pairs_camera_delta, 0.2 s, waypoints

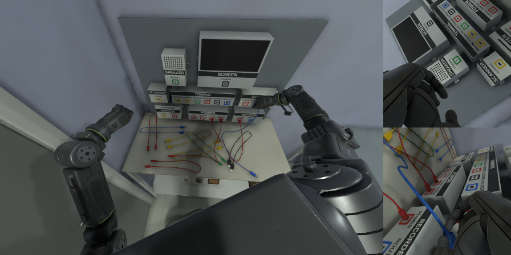R 391 -116 767, 4 16 99, -100 -5 5, 3, tips 14 26 91, 16 45 91, 5 37 53, -9 36 47, -18 35 43. L -272 -62 479, -42 -60 68, -91 33 -26, 10, tips 14 -23 90, 14 -56 91, 6 -36 62, -8 -33 55, -18 -33 50. Base. Head -22 52. Camera 1595, 0 -61 -79

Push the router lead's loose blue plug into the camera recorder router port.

R: position x=-1 y=+0 z=+0 rotation rx=+0.0 ry=-0.1 rz=+0.0 grip=+2 thumb thumb_x=+0 thumb_y=-2 thumb_z=+0 index index_x=-1 index_y=+2 index_z=+0 middle middle_x=+0 middle_y=+0 middle_z=+0 ring ring_x=+0 ring_y=-1 ring_z=+1 little little_x=+0 little_y=+0 little_z=+1 | L: position x=+0 y=+0 z=+0 grip=+1 thumb thumb_x=+0 thumb_y=+0 thumb_z=+0 index index_x=+0 index_y=+0 index_z=+0 middle middle_x=+0 middle_y=+0 middle_z=+0 ring ring_x=+0 ring_y=+0 ring_z=+0 little little_x=+1 little_y=+0 little_z=-1 | base forward=+0 left=+0 turn_left=+0.0
